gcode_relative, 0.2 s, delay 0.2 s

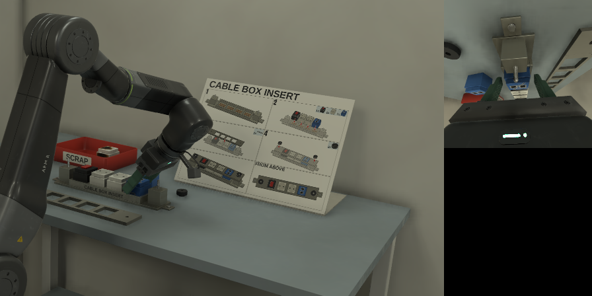R 427 326 891, -39 47 -79, -77 -64 0, 69. Base. Camera 30 -1039 1352, 40 89 -24, 92 -39 8

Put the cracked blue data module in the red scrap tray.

G91 G1 X0.0 Y-0.4 Z0.1 A0.0 B0.0 C0.0 S28.8
